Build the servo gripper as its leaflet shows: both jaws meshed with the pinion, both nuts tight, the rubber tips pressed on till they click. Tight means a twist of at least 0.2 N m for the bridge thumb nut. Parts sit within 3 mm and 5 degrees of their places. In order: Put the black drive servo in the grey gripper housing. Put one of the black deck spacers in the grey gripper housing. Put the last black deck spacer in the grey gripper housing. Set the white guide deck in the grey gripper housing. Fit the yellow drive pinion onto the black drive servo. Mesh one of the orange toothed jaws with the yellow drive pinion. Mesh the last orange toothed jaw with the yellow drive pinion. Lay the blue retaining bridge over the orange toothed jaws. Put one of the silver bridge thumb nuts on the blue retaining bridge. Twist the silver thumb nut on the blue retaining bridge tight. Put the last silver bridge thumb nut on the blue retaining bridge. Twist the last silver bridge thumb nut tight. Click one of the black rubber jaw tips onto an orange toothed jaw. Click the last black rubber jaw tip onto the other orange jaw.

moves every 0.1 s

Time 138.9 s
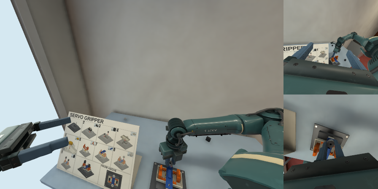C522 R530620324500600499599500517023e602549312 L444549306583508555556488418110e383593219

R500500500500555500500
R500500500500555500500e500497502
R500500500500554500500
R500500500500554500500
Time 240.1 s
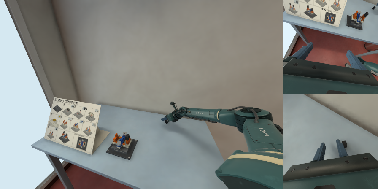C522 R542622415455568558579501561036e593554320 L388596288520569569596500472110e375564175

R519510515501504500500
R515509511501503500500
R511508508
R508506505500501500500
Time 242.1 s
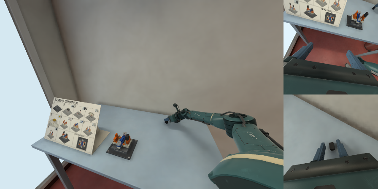C522 R550630423457567561582501557036e588561323 L388596288520569569596500472110e375564175

R498512503
R499511502
R499509501
R499506500
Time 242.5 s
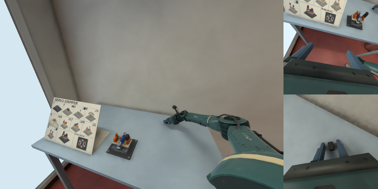C522 R549635424457567561582501557036e585565324 L388596288520569569596500472110e375564175

hold
hold
R501500500500500500464
hold
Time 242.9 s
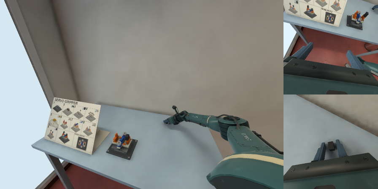C522 R549635424457567561582501557029e585565324 L388596288520569569596500472110e375564175

hold
hold
hold
hold
R500499501
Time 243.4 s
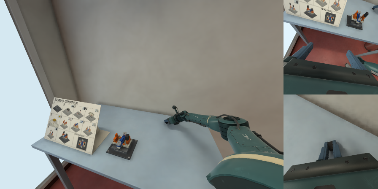C522 R549635424457567561582501557014e585565324 L388596288520569569596500472110e375564175

R499494501
R499488500
R500483500
R500482500
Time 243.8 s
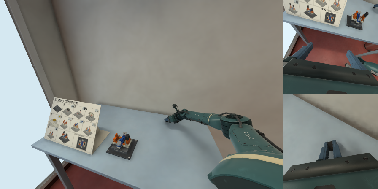C522 R549630424457567561582500557014e586562324 L388596288520569569596500472110e375564175

R500488500
hold
hold
hold
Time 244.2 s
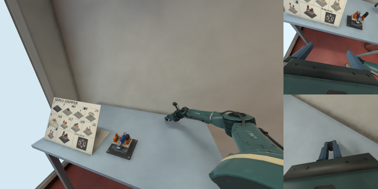C522 R549627424457567561582501557014e588560323 L388596288520569569596500472110e375564175

R488495493500502500500e503485501
R476490486500504500500e505475502
R478490487500505500500
R484495490499504500500
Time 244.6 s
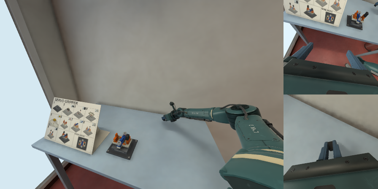C522 R541624419461567563585500553014e589552324 L388596288520569569596500472110e375564175

R486497492499503500500
R487497492500503500500e494482505
R487496491500504501500e495486503
R486497491499504501500e498492501
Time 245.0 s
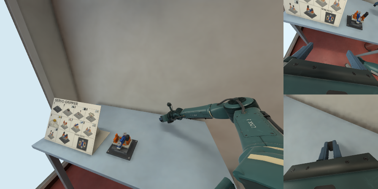C522 R535623416464567565588500548014e587545326 L388597288520569569596500472110e375564175

R482497489499505500500e503502499
R475493486499507500500e505508498
R471491483500509500500e501509499 Le500500500
R466490480501511500500e493508504
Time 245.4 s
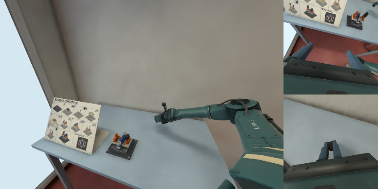C522 R524619409472568568593500538014e587547325 L388596288520569569596500472110e375564175

R460488478501513501500e486503509
R458489476500514500500e478503513
R457488475500513500500e471501516
R457489474500513500500e466498517
